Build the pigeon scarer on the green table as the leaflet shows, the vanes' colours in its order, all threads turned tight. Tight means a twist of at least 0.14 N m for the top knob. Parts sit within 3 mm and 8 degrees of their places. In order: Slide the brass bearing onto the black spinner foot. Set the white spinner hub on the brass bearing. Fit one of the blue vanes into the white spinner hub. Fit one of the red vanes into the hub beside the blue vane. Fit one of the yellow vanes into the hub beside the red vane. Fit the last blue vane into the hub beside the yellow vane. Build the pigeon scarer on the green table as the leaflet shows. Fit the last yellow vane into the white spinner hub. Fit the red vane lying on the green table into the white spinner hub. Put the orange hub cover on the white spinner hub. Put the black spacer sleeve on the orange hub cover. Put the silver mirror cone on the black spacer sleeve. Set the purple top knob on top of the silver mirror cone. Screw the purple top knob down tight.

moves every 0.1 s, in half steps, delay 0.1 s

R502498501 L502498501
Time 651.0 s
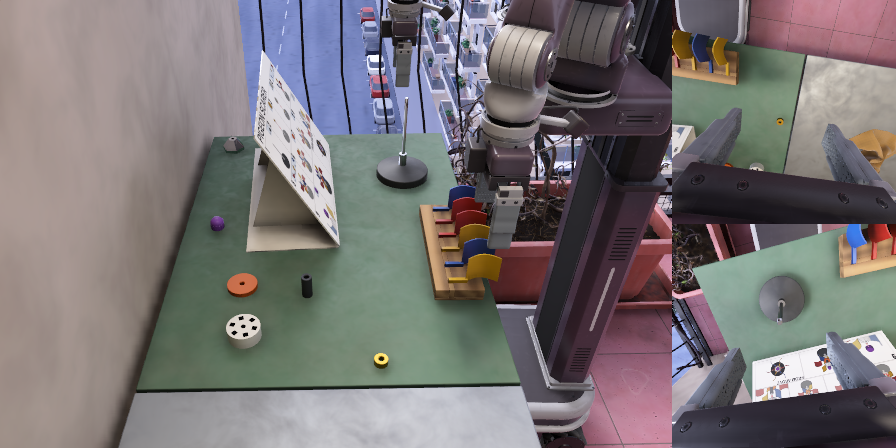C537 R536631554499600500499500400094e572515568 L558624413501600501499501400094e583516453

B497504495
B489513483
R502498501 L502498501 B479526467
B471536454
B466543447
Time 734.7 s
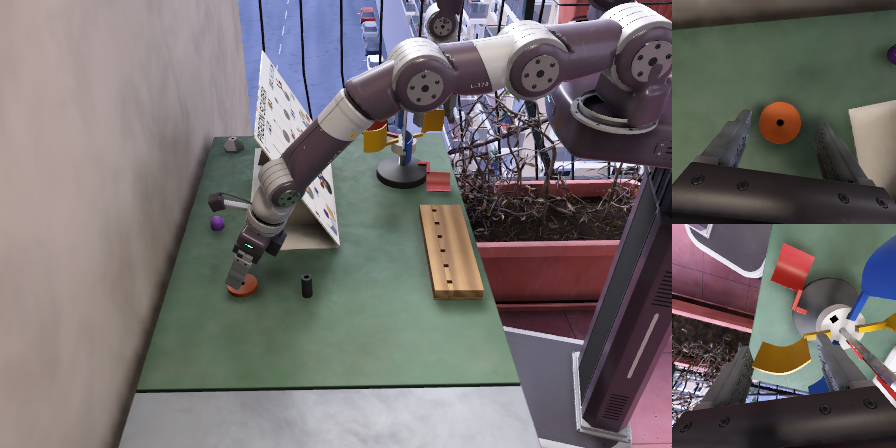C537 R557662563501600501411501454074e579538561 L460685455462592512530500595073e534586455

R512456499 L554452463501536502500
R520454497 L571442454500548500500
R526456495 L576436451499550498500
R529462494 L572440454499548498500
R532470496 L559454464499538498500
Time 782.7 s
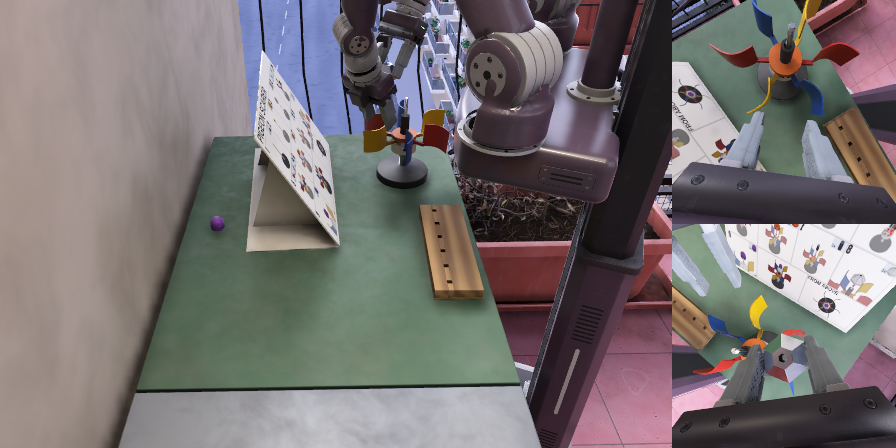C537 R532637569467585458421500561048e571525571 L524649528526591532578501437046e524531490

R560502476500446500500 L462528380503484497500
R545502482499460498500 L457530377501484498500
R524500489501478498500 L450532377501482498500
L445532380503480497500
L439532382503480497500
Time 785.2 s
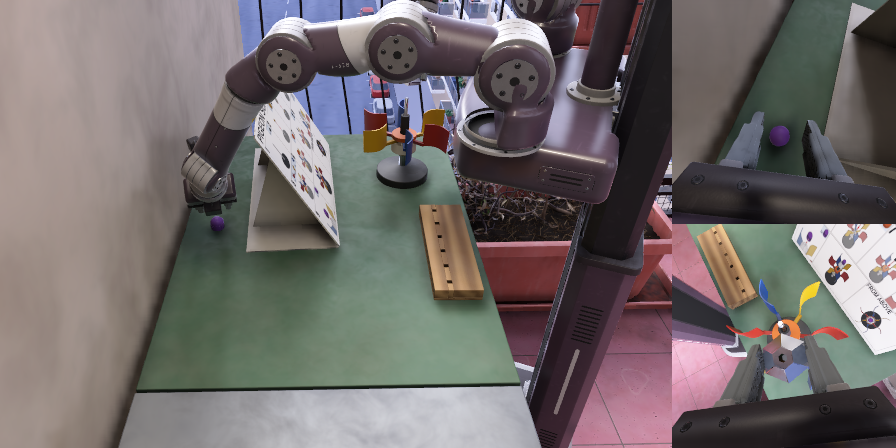C537 R543637565484585450404500530048e571525572 L437682503486577562597499523046e487582461

L502498499
hold
hold
R504498499
R504500501 L502498501
hold
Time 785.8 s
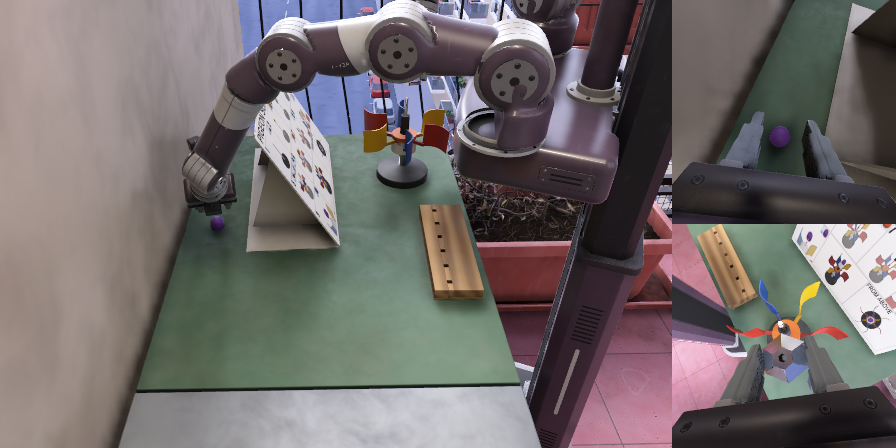C537 R543637565484585450404500530048e571525572 L437682503485577562597500523046e487582461

hold
hold
R496500478 L503520497
R491504459 L503542497
R486508448 L501552496
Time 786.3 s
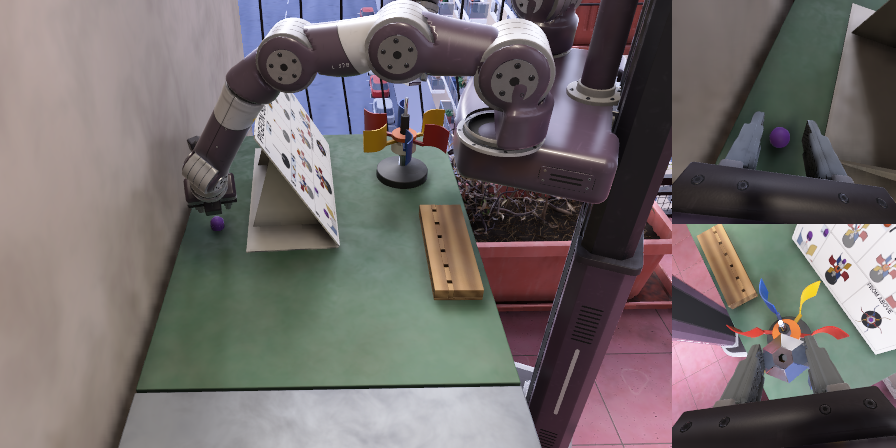C537 R543638563484585450404500530048e570525570 L438685504485577562597500523046e487586461

R488512447 L501544496
R492516463 L501526498
R497518482 L502508499
R501520496
R502522499
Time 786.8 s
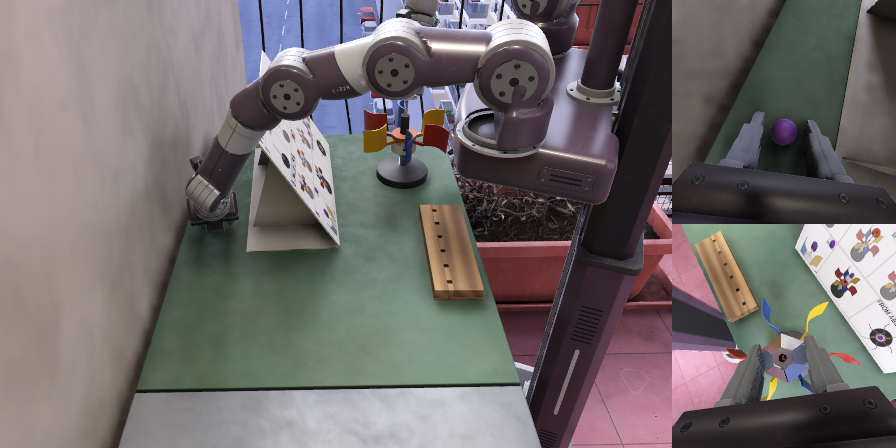C537 R540642554485585450404500529048e566528568 L437693503485577562597500523046e488593460

R502534499
R502544499
R502540499
R502528501
R504514499
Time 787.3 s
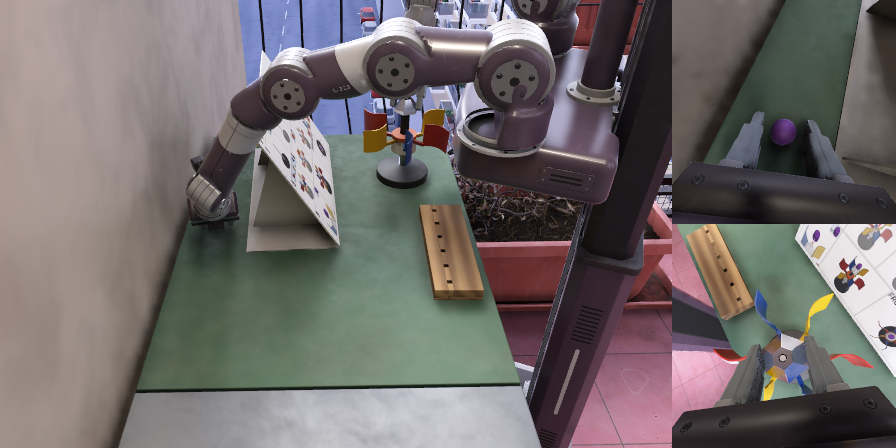C537 R540651554485585449404500530048e562536572 L437693503485577562597500523046e488593460

R504504499
hold
hold
R502498499500500500511 L502498499500500500477
hold
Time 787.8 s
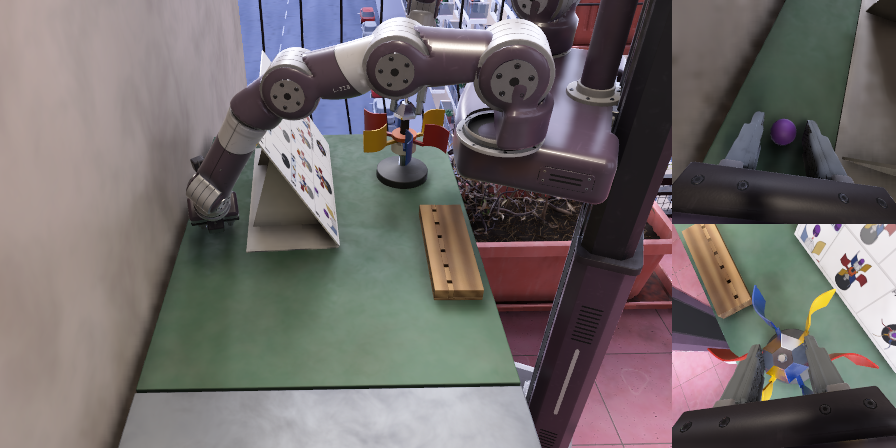C537 R540653554484585450404500530058e562536572 L437693503485577562597500523040e488593460

hold
hold
R502490501 L502482499
R503474505 L502456499500500500494
R509460510 L504422501500502500500
